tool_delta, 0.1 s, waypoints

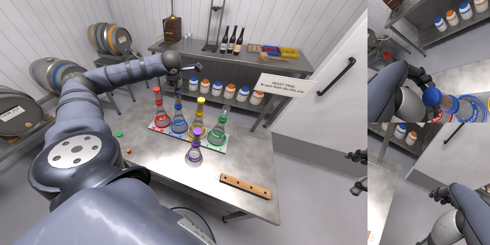R 468 342 120, 0 100 0, 63 0 78, 96, tips 15 -12 123, 21 106 124, 4 106 125, -13 107 122, -28 104 102. L -31 376 545, 0 100 0, 1 0 -100, 31, tips 16 -24 124, 24 -69 125, 5 -70 125, -10 -43 56, -22 -41 51. Head 39 48. Camera 684, 0 75 66, 100 0 0

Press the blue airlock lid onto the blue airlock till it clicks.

R500500500 L499497505500500500485t503465486i497518494m500519493r501501500l500500500 E501500
